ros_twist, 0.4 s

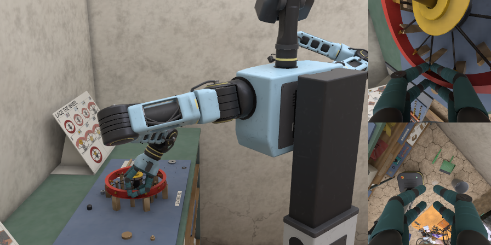R 332 -340 333, 0 0 -100, 1 -100 0, 13, tips 19 -14 131, 19 15 131, -19 15 131, -19 -14 131. L 353 371 87, 12 54 -84, -42 -74 -53, 0, tips 18 8 130, 19 -8 130, -19 -6 129, -19 5 129. Base. Camera -688 904 683, 77 -56 -30, -59 -81 -2

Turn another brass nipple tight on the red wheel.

right_twist: {linear: {x: 0.000, y: -0.001, z: 0.000}, angular: {x: 0.00, y: 0.00, z: 0.00}}
right_gripper: {position: 0.013}
right_thumb: {thumb_x: 0.000, thumb_y: 0.000, thumb_z: 0.000}
right_index: {index_x: 0.000, index_y: 0.000, index_z: 0.000}
right_middle: {middle_x: 0.000, middle_y: 0.000, middle_z: 0.000}
right_ring: {ring_x: 0.000, ring_y: 0.000, ring_z: 0.000}
left_twist: {linear: {x: 0.003, y: -0.003, z: 0.006}, angular: {x: -0.08, y: 0.10, z: -0.04}}
left_gripper: {position: 0.003}
left_thumb: {thumb_x: 0.000, thumb_y: 0.022, thumb_z: 0.007}
left_index: {index_x: 0.000, index_y: -0.043, index_z: 0.020}
left_middle: {middle_x: 0.000, middle_y: -0.035, middle_z: 0.015}
left_ring: {ring_x: 0.000, ring_y: 0.033, ring_z: 0.015}
cmd_vel: {linear: {x: 0.000, y: 0.000}, angular: {z: 0.000}}
